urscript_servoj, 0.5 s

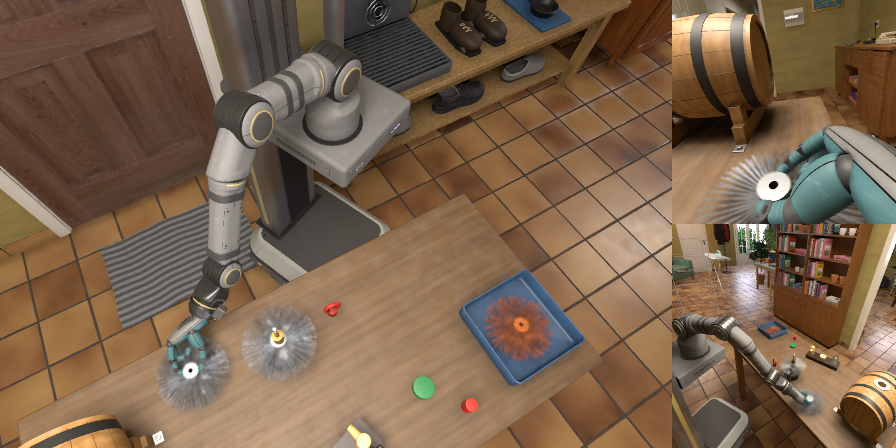R joints 92 68 13 80 4 -29 49, 177 -629 36, 62 -50 -60, -63 -78 0, 17, tips 13 18 104, 13 59 105, 6 36 62. Torso joints 528. Base. Camera 517 -578 956, -30 38 -87, 79 61 0
servoj([1.5993, 1.1848, 0.2256, 1.3977, 0.0727, -0.4993, 0.8586])
rq_move(202)
set_thumb([0.013, 0.018, 0.104])
set_index([0.013, 0.059, 0.105])
set_middle([0.006, 0.036, 0.062])
set_torso([0.528])
set_base([0.000, 0.000, 0.0000])

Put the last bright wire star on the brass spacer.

rq_move(253)
set_thumb([0.014, 0.032, 0.101])
set_index([0.015, 0.045, 0.102])
set_middle([0.006, 0.036, 0.059])
set_base([0.000, 0.000, -0.0001])
